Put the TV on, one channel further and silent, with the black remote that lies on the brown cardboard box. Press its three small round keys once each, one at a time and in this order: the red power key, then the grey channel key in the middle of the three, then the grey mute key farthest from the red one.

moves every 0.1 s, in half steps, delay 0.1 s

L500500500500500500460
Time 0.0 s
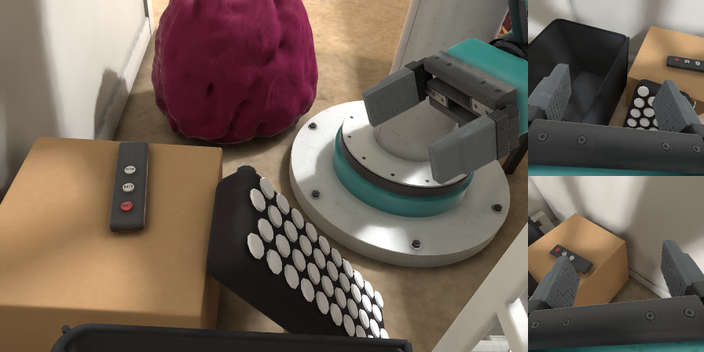C546 R459579428429526435432495573094 L532570327414534463469522592094

L488506506500500498460
L468514515502502492460
L445524525504504488460
L427534534504504484460
L417540538504504480460
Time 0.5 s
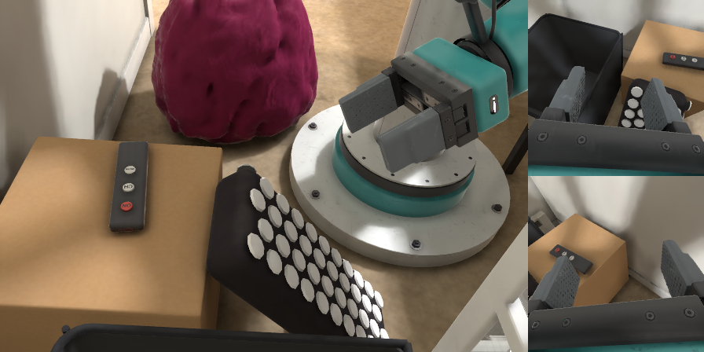C546 R459579428429526435432495573094 L521575332416542466473523594056

L415542538504504478460
L415544538504506478460
L417542538504506480462
L419544538504504480500
L421546536504504480500
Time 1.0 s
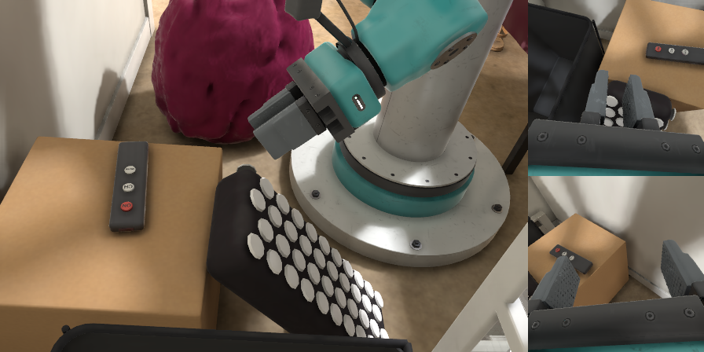C546 R459579428429526435432495573094 L499587343424558471482523596011

L419550536506506480500
L421550532504506480500
L423554530504504480500
L425560528504504480500
L436560523504504480500
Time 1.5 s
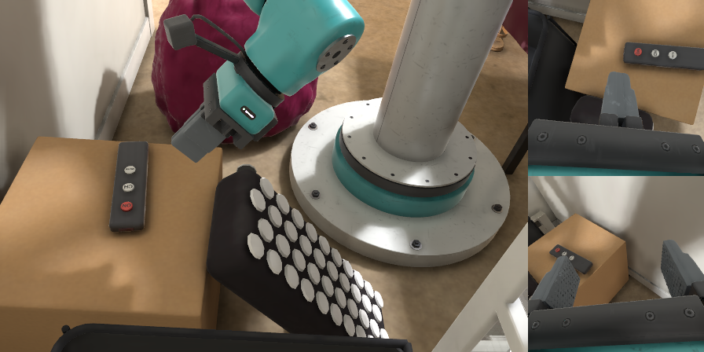C546 R459579428429526435432495573094 L477602352434572478490521597000

L450554517504504484500
L464546509504504488500
L478540504502504490500
L490524500500502494500
L496510500
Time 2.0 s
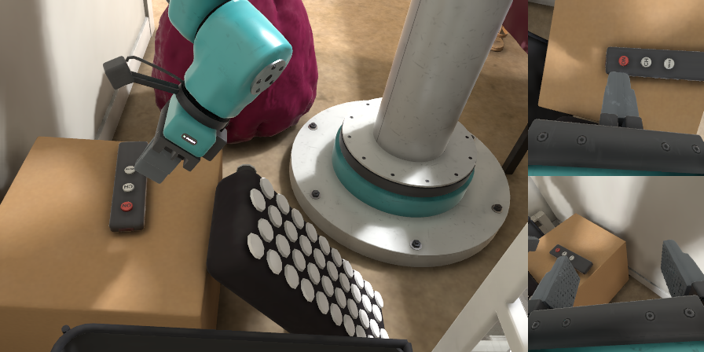C546 R459579428429526435432495573094 L468613354442579482495519598000

hold
hold
L496502498
L476514495
L456528493
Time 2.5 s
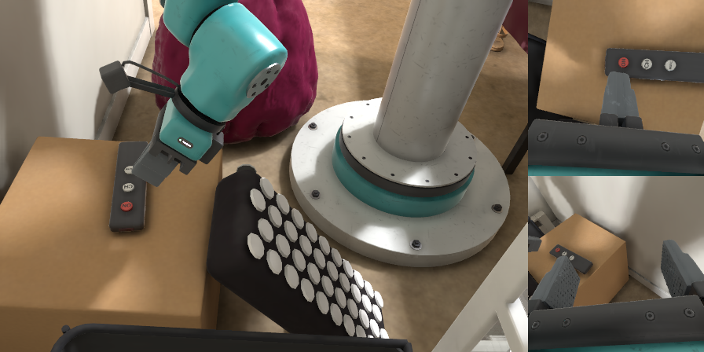C546 R459579428429526435432495573094 L466615354442579482495519598000

L450536493
L456538495
L472530495500498498500
L484522498
L494512498500500500500
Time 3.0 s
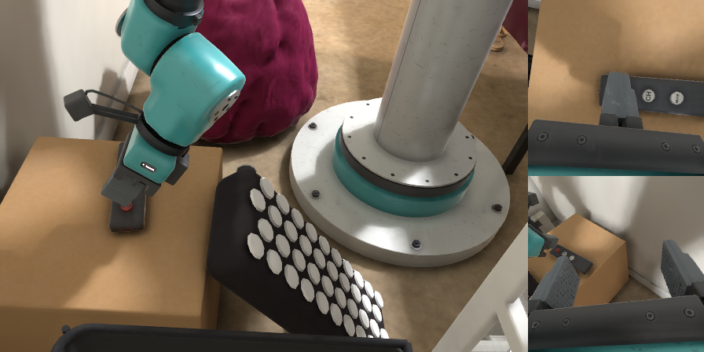C546 R459579428429526435432495573094 L456623352443580481495519598000

hold
hold
hold
L498500502
L498504502
L498508502
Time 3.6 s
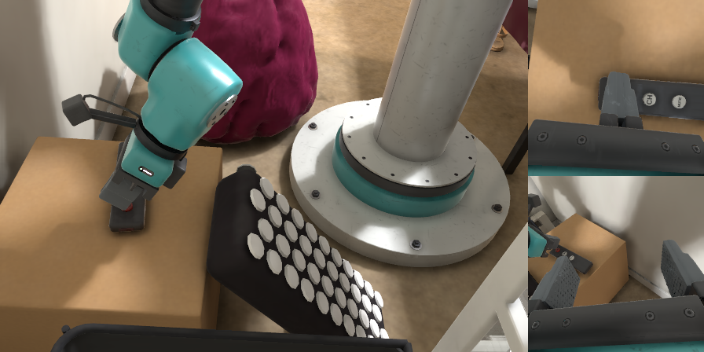C546 R459579428429526435432495573094 L456624353443580482495519598000

L500510500
L500508500
L500510500
L500510500
L502510500
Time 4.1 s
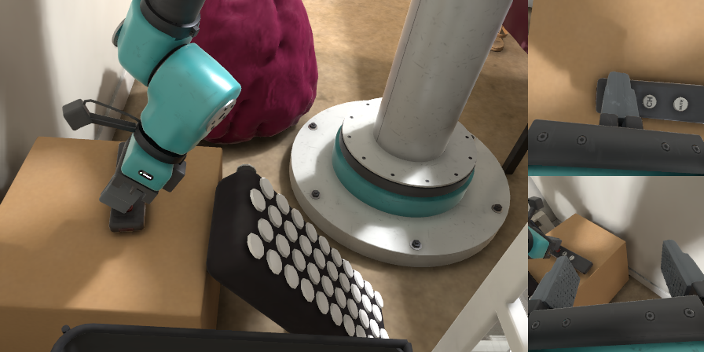C546 R459579428429526435432495573094 L456627353443580482495519598000

L502510502
L500500500
hold
hold
hold
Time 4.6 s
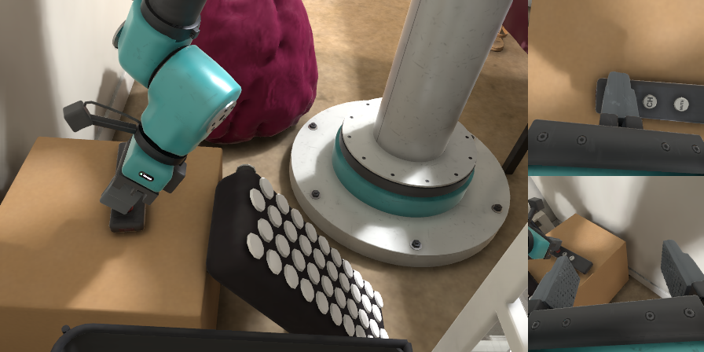C546 R459579428429526435432495573094 L456627353443580482495519598000

hold
hold
L500492502
L500484504
L498486520
L495492536
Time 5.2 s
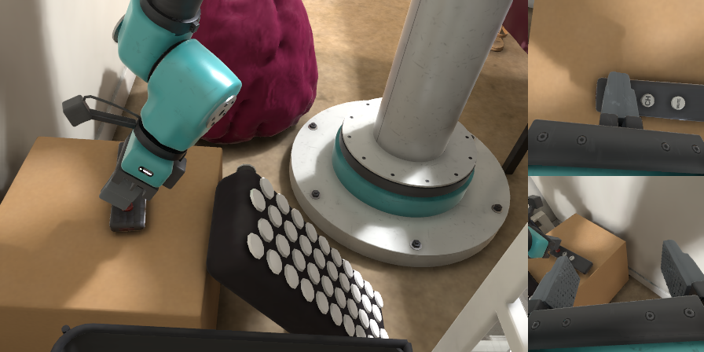C546 R459579428429526435432495573094 L456624354443580482495519598000

L493498540
L495502534
L498504520
hold
L500500500
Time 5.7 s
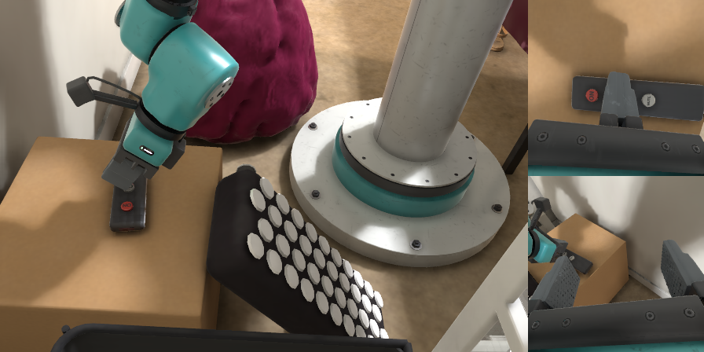C546 R459579428429526435432495573094 L455625362443580482495519598000

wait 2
L500504500
L502506502
L502508502
L500508500
L500510500
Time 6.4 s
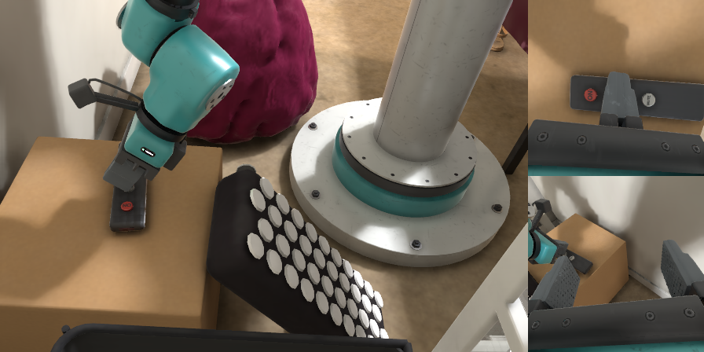C546 R459579428429526435432495573094 L455626362443580482495519598000

L500508500
L500508500
L500500500
hold
hold
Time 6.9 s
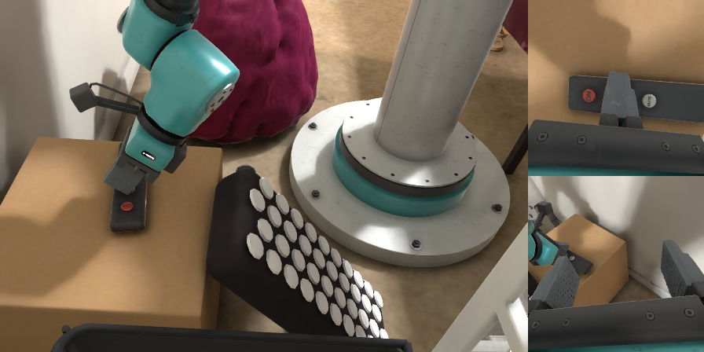C546 R459579428429526435432495573094 L455626362443580482495519598000

hold
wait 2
L500492498
L498484502
L496486520
L495492538
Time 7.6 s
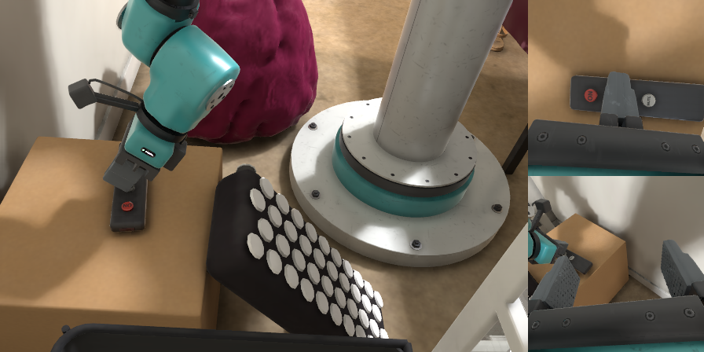C546 R459579428429526435432495573094 L455624362443580482495519598000

L495500540
L495504534
L498504520
hold
hold
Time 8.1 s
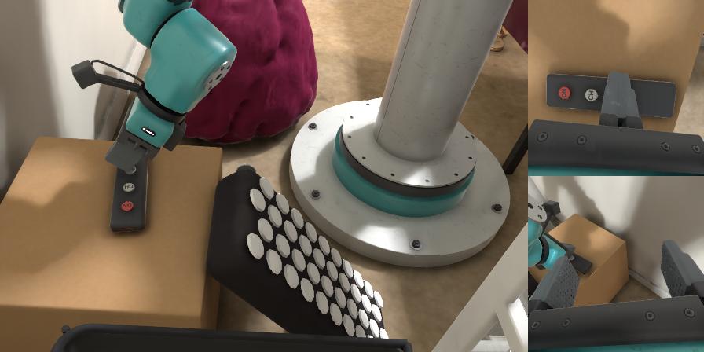C546 R459579428429526435432495573094 L454624370443580482495519598000

hold
L502502500
L502506500
L502510500
L500510498
L500508500
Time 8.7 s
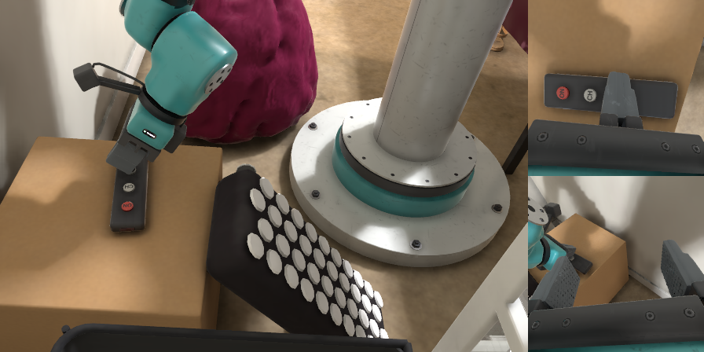C546 R459579428429526435432495573094 L454626370443580482495519598000

L500510500
L502510500
L500500500
hold
hold
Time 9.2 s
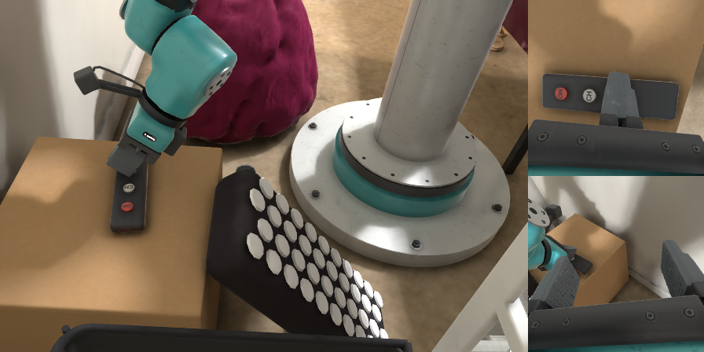C546 R459579428429526435432495573094 L454626370443580482495519598000

hold
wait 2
L500488500
L500476500
L500480500
hold
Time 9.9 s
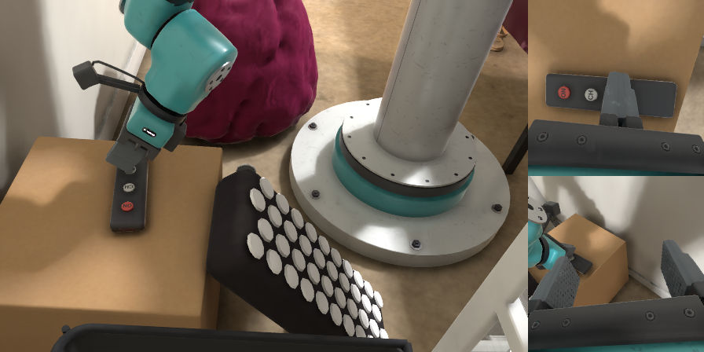C546 R459579428429526435432495573094 L454624370443580482495519598000

hold
hold
L504480500500500500540
L508458502500500500540
L516440504500500500540
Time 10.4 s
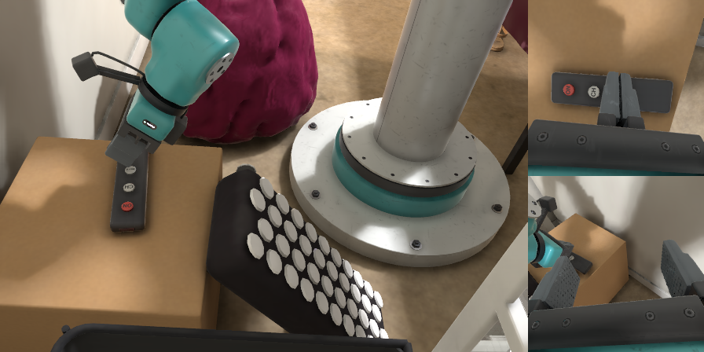C546 R459579428429526435432495573094 L455619370443580482495519598009

L528434507500500500540
L536430509500500500540
L540434511500500500540
L538442509500500500540
L534454507500500500540
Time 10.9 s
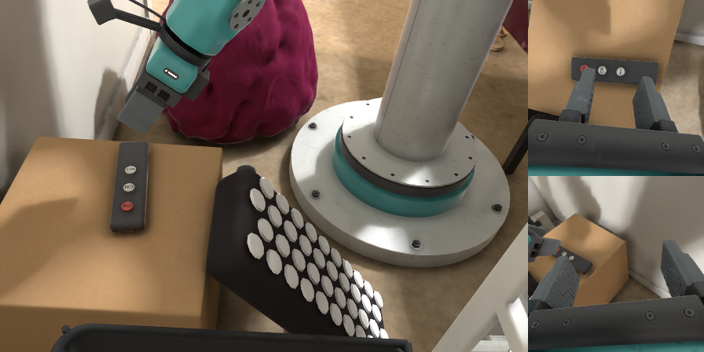C546 R459579428429526435432495573094 L464601373442580482495519598054

L526466507500500500540
L520478506
L510488502
hold
L500500500
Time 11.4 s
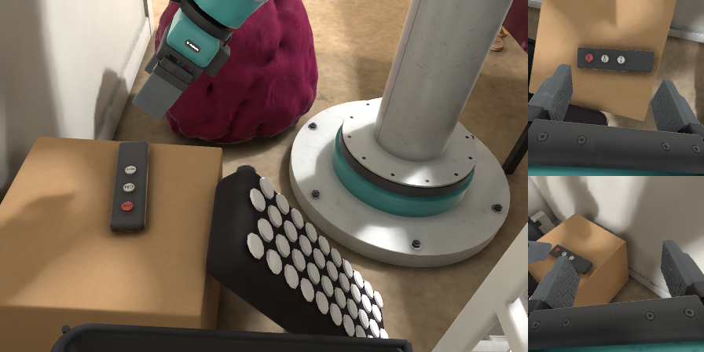C546 R459579428429526435432495573094 L469596374442580482495519598094

hold
hold
hold
hold
hold
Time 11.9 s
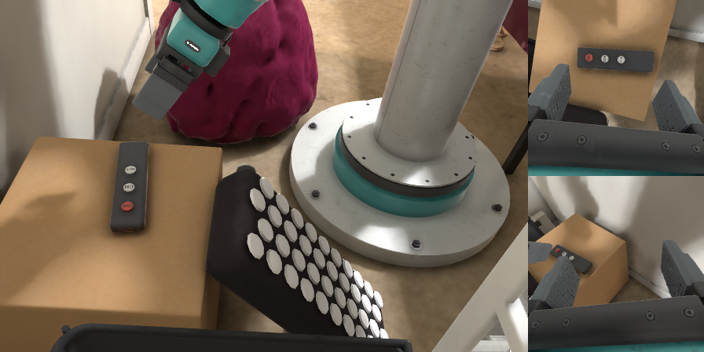C546 R459579428429526435432495573094 L469596374442580482495519598094

hold
hold
hold
hold
hold
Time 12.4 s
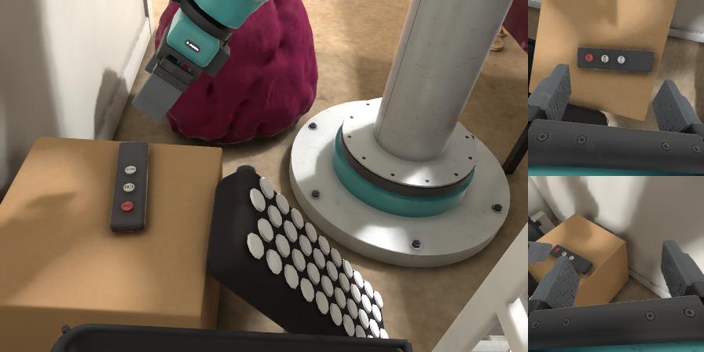C546 R459579428429526435432495573094 L469596374443580482495519598094

done
